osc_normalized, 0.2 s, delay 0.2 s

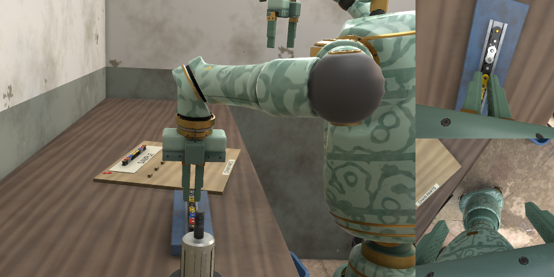R 395 -118 1172, 0 0 -100, 0 -100 0, 110. L 261 450 905, 6 -8 -99, -77 -64 0, 9. Camera -229 1091 1205, 57 -79 -23, -81 -59 5

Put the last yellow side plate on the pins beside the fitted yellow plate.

[0.000, 0.000, 0.000, 0.000, 0.000, 0.000, -1.00, -0.001, 0.001, -0.021, 0.000, 0.000, 0.000, 0.87]
